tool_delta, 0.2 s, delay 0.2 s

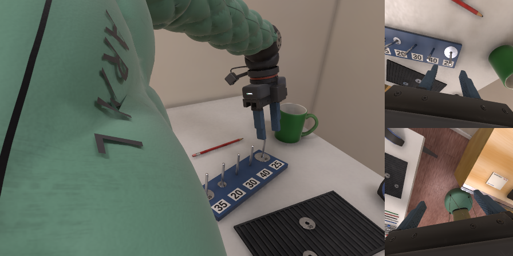R 497 138 128, 0 100 0, 87 0 -50, 110. L 188 343 595, 18 96 -19, 74 0 67, 50. Camera 441, 0 49 87, 100 0 0

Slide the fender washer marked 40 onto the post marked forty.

R501501500500500500500 L504500513500500500500
